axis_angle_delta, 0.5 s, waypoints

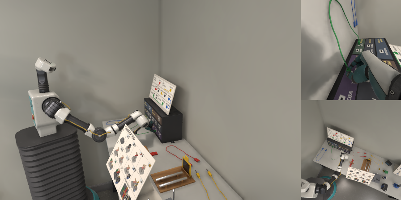R 683 -364 53, 66 -16 -73, 26 97 2, 1, tips 17 36 124, 16 58 125, 7 45 62, -10 43 56, -22 42 51. Base. Camera -176 -1496 824, 56 76 -33, 80 -60 -2

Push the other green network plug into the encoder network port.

position: -0.4 0.1 0.0; rotation: 0.02 0.02 -1.00 2.3; gripper: 0.0; thumb: 0.1 3.1 -1.4; index: 0.7 -3.3 -1.7; middle: 0.0 0.0 0.0; ring: 0.0 0.0 0.0; little: 0.1 0.0 0.0
base: 0.0 0.0 0.0
